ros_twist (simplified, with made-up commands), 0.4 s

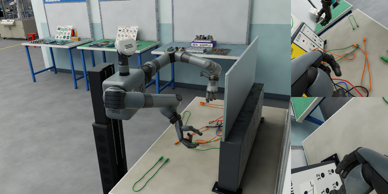R 549 -237 204, 97 5 -23, -17 -55 -82, 36, tips 17 20 124, 26 73 124, 6 73 125, -13 40 67. L 523 271 188, 0 0 -100, -8 100 0, 14, tips 17 -25 108, 26 -68 109, 6 -44 74, -13 -40 66. Base. Camera 780 -1372 921, -37 85 -39, 92 38 -6

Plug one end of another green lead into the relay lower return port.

right_twist: {linear: {x: -0.004, y: 0.001, z: 0.000}, angular: {x: 0.00, y: 0.00, z: 0.00}}
right_gripper: {position: 0.036}
right_thumb: {thumb_x: 0.000, thumb_y: 0.000, thumb_z: 0.000}
right_index: {index_x: 0.000, index_y: 0.000, index_z: 0.000}
right_middle: {middle_x: 0.000, middle_y: 0.000, middle_z: 0.000}
right_ring: {ring_x: 0.000, ring_y: 0.000, ring_z: 0.000}
left_twist: {linear: {x: -0.136, y: -0.125, z: -0.090}, angular: {x: 0.00, y: 0.01, z: -1.18}}
left_gripper: {position: 0.014}
left_thumb: {thumb_x: 0.000, thumb_y: 0.000, thumb_z: 0.000}
left_index: {index_x: 0.000, index_y: 0.000, index_z: 0.000}
left_middle: {middle_x: 0.000, middle_y: 0.000, middle_z: 0.000}
left_ring: {ring_x: 0.000, ring_y: 0.000, ring_z: 0.000}
cmd_vel: {linear: {x: 0.000, y: 0.000}, angular: {z: 0.000}}
